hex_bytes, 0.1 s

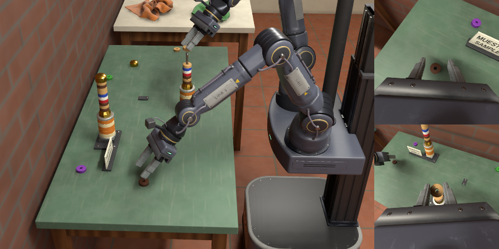R -2 721 1577, -64 69 -33, -45 0 89, 28. L -140 939 1157, -62 75 -23, -34 0 94, 51. Base. Camera 1760, 0 56 83, 100 0 0

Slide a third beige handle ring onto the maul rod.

7E87FE82280176F803FFF7FF8017FA80080080089F800800800
